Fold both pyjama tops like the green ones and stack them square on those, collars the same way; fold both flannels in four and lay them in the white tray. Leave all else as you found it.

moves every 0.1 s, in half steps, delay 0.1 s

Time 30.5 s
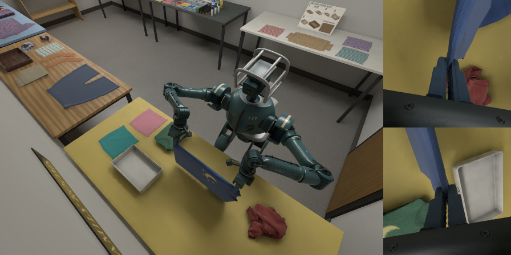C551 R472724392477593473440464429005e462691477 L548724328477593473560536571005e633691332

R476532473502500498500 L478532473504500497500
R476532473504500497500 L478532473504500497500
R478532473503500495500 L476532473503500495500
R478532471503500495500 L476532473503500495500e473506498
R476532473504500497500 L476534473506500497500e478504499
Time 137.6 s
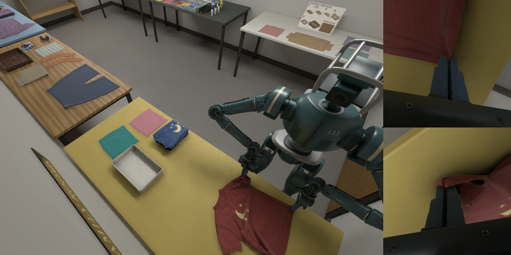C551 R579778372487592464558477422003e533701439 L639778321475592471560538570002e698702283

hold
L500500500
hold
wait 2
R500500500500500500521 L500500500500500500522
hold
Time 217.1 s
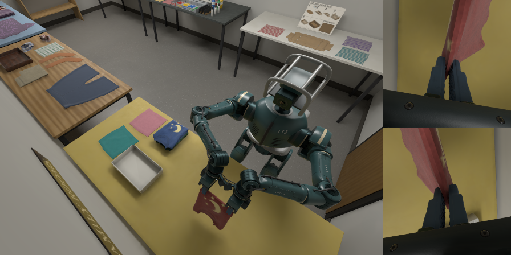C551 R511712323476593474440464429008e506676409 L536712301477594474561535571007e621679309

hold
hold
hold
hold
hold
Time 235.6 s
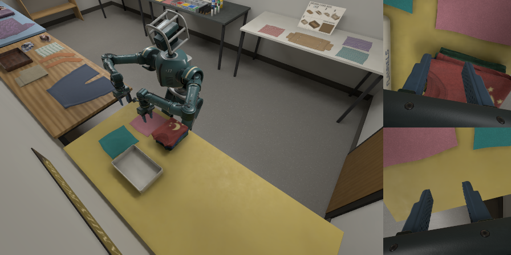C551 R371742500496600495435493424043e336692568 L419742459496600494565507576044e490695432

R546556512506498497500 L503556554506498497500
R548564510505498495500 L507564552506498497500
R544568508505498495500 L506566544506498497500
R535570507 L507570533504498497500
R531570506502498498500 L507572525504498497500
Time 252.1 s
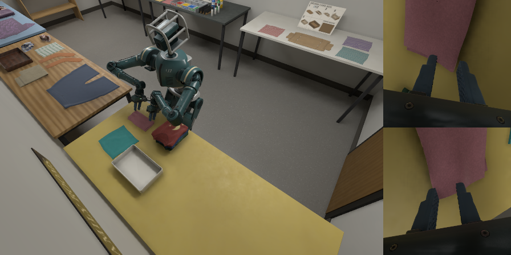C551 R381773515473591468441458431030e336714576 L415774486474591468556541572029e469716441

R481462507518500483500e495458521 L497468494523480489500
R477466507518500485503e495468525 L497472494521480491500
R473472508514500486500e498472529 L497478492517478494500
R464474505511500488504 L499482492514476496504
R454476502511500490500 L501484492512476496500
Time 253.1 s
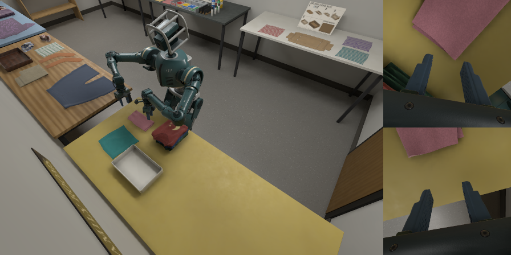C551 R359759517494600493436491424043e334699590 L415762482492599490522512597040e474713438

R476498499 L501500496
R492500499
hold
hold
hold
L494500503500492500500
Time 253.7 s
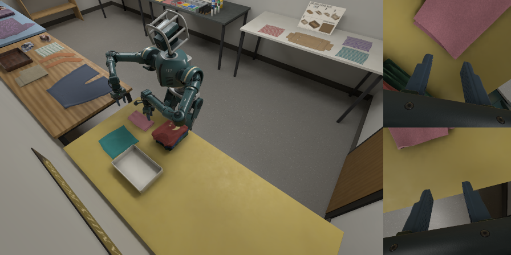C551 R355759517496600494435493424043e335699591 L415762482494599492518509598040e476713437

L487500508502484500503
L479502511502474500500
L476504513504468499500
L474506514504464499500
L471508512504464499504
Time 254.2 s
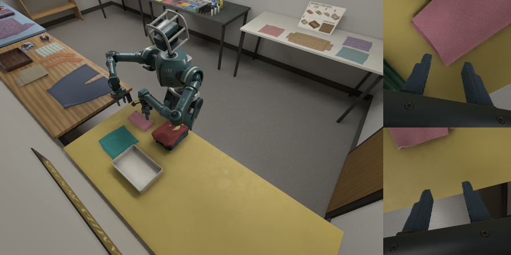C551 R355759517495600494435493424043e335699591 L410763484496600493497507600043e471715439

L469508512504464499500
L469510512504464501503
L469512512504464501500
L469514512504464499500
L469516512504464499500
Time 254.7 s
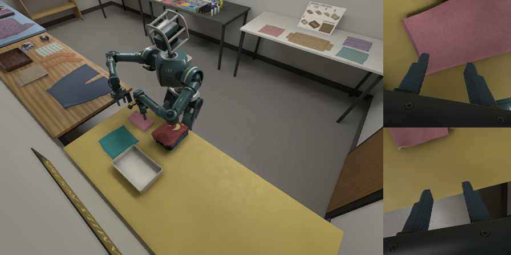C551 R355759517495600494435493424043e335699591 L402766487498600496463503593050e463718444

L467518513504464499504
L467522513504464499500
L465526513504464499500
L465538511502464500500e479514521
L469548510502468500500
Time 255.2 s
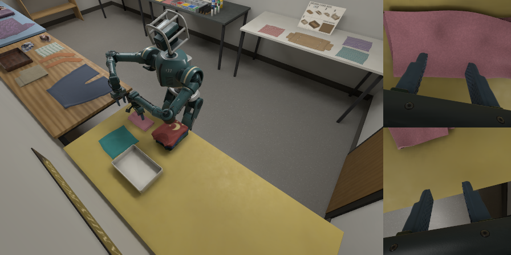C551 R355759517495600494435493424043e335699591 L393772491500600499434501575054e457723450

L480546505502480500500
L494536501
L500520500
hold
hold
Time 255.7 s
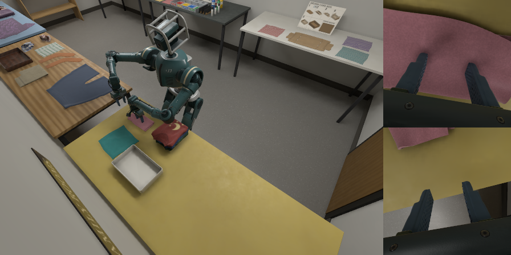C551 R355759517495600494436493424043e335699591 L390781492500600500425500566054e454727454

hold
L500504500
hold
L500504500
L500504500500500500496
L500506500
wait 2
L502504500500500500494
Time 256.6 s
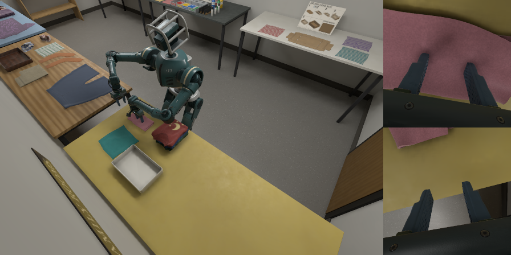C551 R355759517495600494435493424043e335699591 L390781492500600500425500566051e454727454

L502506500
hold
hold
L500506500500500500495
hold
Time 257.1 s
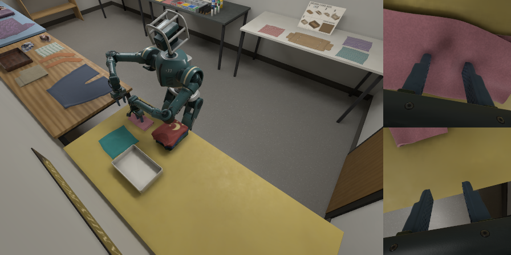C551 R355759517495600494435493424043e335699591 L390781492500600500425500566042e454727454

L500506500500500498493
hold
L502506500500500500494
hold
L500506500502500500494
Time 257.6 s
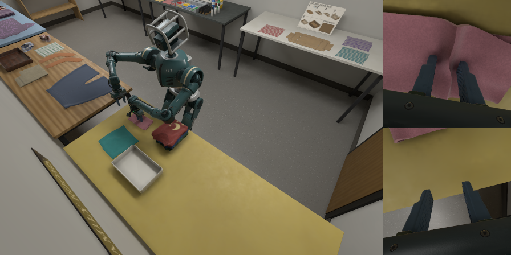C551 R355759517495600494435493424043e335699591 L390781492500600499425500566030e454727454

hold
L500504500500500500494
hold
L502506502500500500494
hold
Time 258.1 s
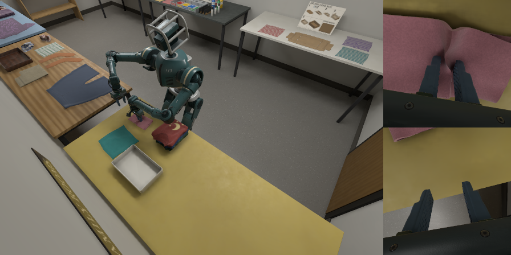C551 R355759517495600494435493424043e335699591 L390781492500600499425500566016e454727454

L502506500500500498492
L502506500500500498492
L500508502502500500495
R500500500 L500506502502500500495
L502506500
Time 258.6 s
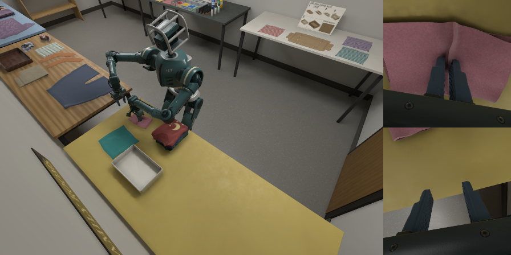C551 R355759517495600494435493424043e335699591 L390781492500600500425500566008e454727454

hold
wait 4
L502492500
L502484500
L502470500
L502458498
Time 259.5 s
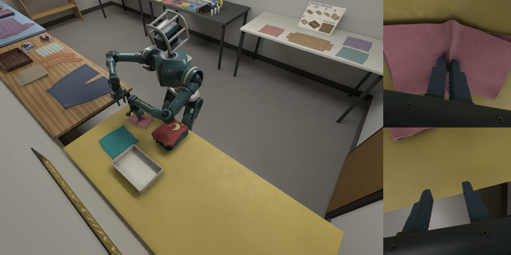C551 R355759517495600494435493424043e335699591 L390779492500600500425500566007e454727453

L501450496498506500500
L501450494498512500500
L499448490498518500500
L498450484498520500500
L497454480496522503500
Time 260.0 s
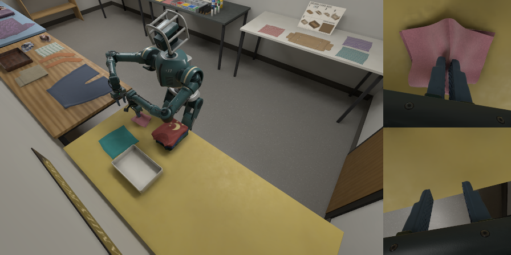C551 R355759517495600494435493424043e335699591 L390766490500600499431500572007e453721451

L497460478496522503500
L497470478496524501500
L497478478496528501500
L499484478496530501500
L499486476496530501500
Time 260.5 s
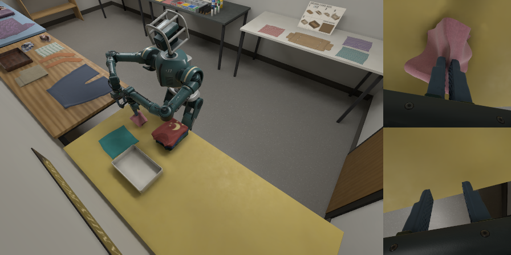C551 R355759517495600494435493424043e335699591 L389757484498600496448502586007e454714449

L499488476494530501500
L499490476494530501500
L500490474494530501500
L500490472494530501500e513482488
L500492472494530501500e513480488
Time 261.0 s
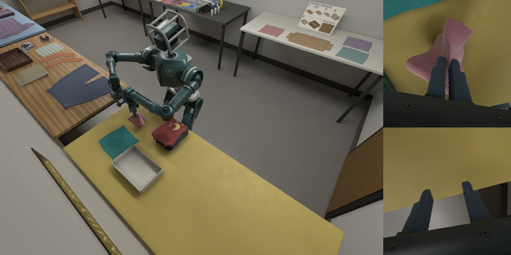C551 R355759517495600494435493424043e335699591 L389753478495600492474506596007e457711446

L500494472496530501500
L500494472496530501500
L500492470494530501500
L500492470494530499500
L498492470494530499500
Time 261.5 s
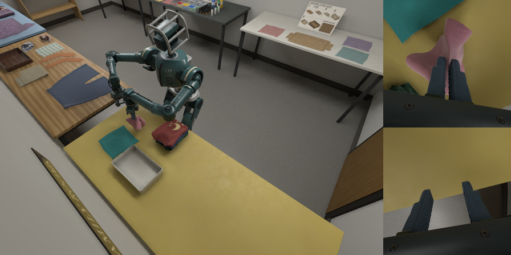C551 R355759517495600494435493424043e335699591 L389751470492599489502511599007e460707443

L498492470492530499500
L500492468492530499500
L500492468492530499500
L497492466492528499500
L497494466492528499500
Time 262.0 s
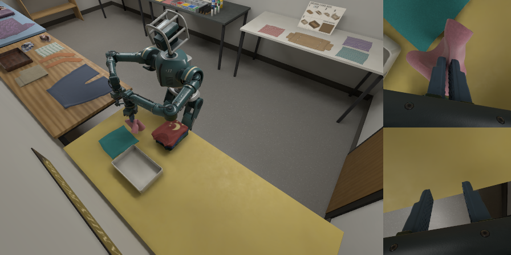C551 R355759517495600494435493424043e335699591 L389749461489598486530517594006e463704441

L497494466492530499500
L499494466492530499500
L499494466492528499500
L498496472494524499500
L497496480496516501500
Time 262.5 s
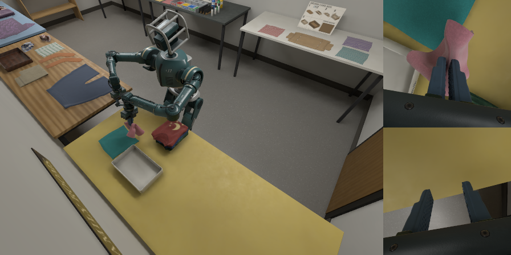C551 R355759517495600494435493424043e335699591 L388748452485597482554523581006e467702439

L498498488498508500500
hold
hold
hold
hold
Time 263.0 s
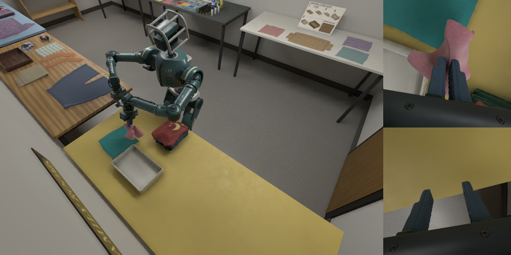C551 R355759517495600494435493424043e335699591 L388747449484597481560525576006e468702439

hold
hold
hold
hold
L502500518502502498500
L503500538504502497500
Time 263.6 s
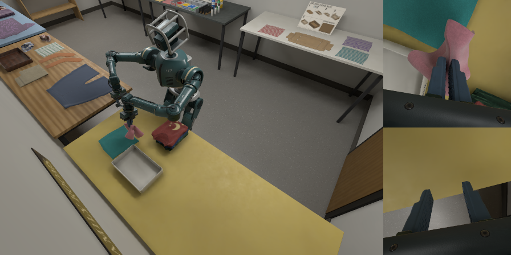C551 R355759517495600494435493424043e335699591 L388747449484597481560525576006e468702439

L506502558505502495500
L510506571509502493500
L510506577511502490500e477498511
L512506575509502491500e474500514
L514508573509502491500e476506513
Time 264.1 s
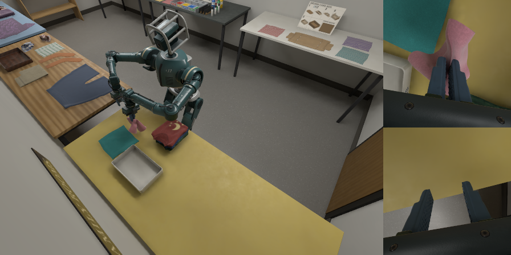C551 R355759517495600494435493424043e335699591 L390748465489599488562517577006e464703441

L516510573509502493500
L520510574507502493500
L520510576507502493500
L520510572507502495500
L519512564507502495500
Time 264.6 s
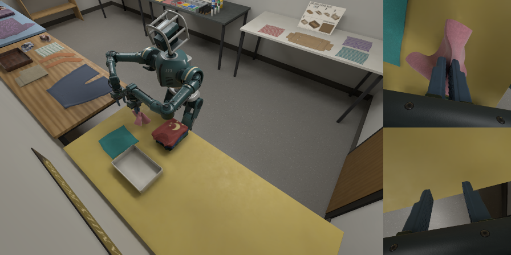C551 R355759517495600494435493424043e335699591 L395751485496600494564507576006e457705445

L514514545507502495500
L506516527507502495500
L499520508
L493522495502500498500
L490522485
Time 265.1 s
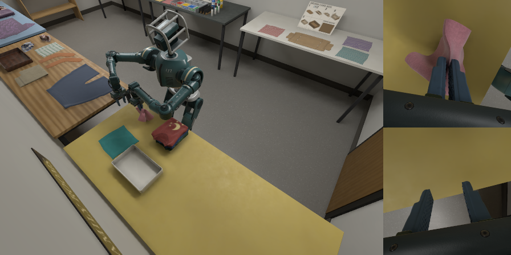C551 R355759517495600494435493424043e335699591 L397755496499600500565500576006e454709447

L485520482
L483520480
L481520478
L486520486
L493522493
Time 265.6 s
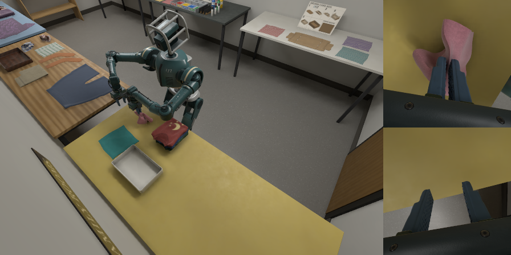C551 R355759517495600494435493424043e335699591 L393760491500600500565500576006e454711448

L498526498
L500528498
L500522500
L500516500
L500510500
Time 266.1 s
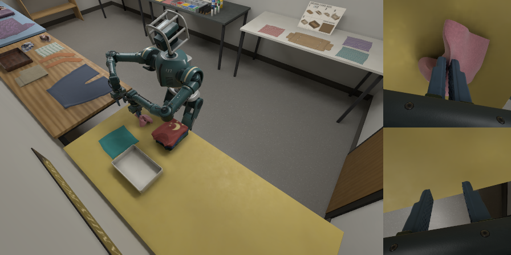C551 R355759517495600494435493424043e335699591 L392767490500600500565500576006e455715448

hold
hold
hold
R496500503 L506500503
R495500505 L511500509
R491500507 L518502512
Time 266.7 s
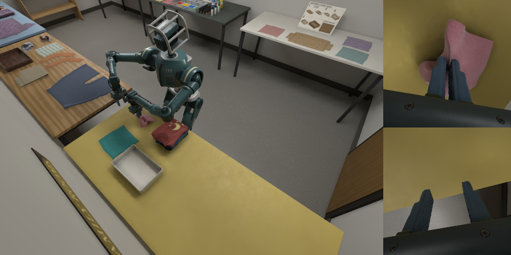C551 R355759517495600494436493424043e335699592 L393768490500600500565500576006e455715448

R489498510 L522504513
R487498510 L522506513
R487500512 L522508513
R488500514 L522510515
R490500515 L522512515e509502495
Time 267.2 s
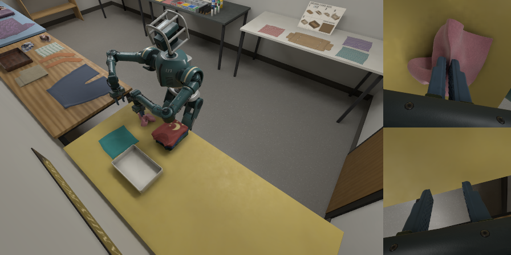C551 R352759519496600494435493424043e335699595 L398769493500600500565500576006e457717447

R490500517 L522514513
R491502519 L520516511
R491500521 L518518512
R491500521 L515518510
R491500523 L514520510
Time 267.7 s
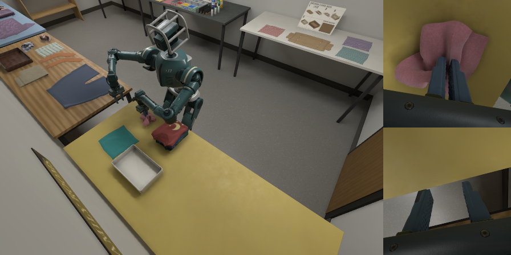C551 R349759524496600494435493424043e336699601 L404773497500600500565500576006e459719446

R489500524 L511520509
R491500521 L509516505
R494500515 L506512503
R495500509 L504508501
hold
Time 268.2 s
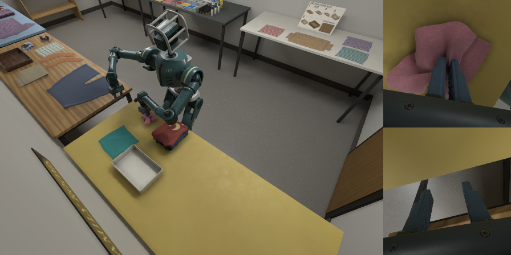C551 R347759530496600494435493424043e338699607 L406777499500600500565500576006e460721447

hold
hold
L502500500500500500524
L502494500
hold
hold
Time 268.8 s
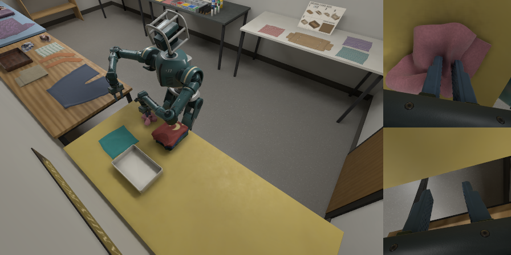C551 R346759530496600494435493424043e338699608 L407777499500600500565501576020e461721446

hold
hold
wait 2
R505500493 L500486500
R512498486 L500470498500500500503
R517496479 L503454495
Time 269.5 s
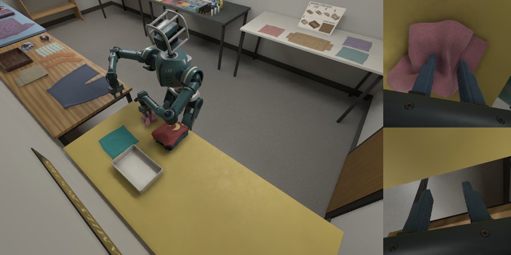C551 R347759530496600494435493424043e338699607 L407776499500600500565500576030e461720446

R521494475 L507446491
R523494475 L509448489
R521494477 L510454486
R519494479 L513458480
R517494479 L517462474500500500504
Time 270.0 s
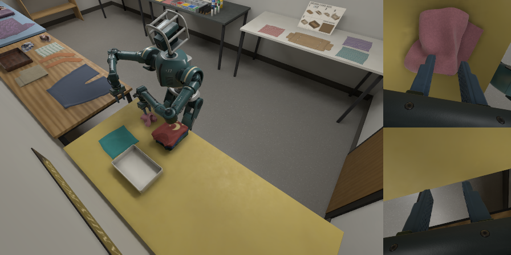C551 R352757524495600494435493424043e336699599 L409763496500600500565500576033e462714444

R516494482 L522466469
R516494484 L525468464500500500503
R516492484e495490476 L531470458
R516492484500500500497 L536472453
R512492486 L539478446500500498500
